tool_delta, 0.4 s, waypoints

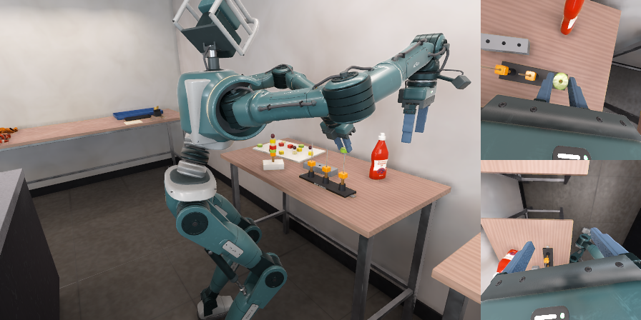R 445 211 723, 0 100 0, -69 0 -72, 110. L 369 335 999, 42 87 26, 52 0 -85, 29. Base. Camera 518, -2 34 94, 100 6 0

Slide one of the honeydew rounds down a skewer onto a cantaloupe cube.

L494500511500500500499 B500500500
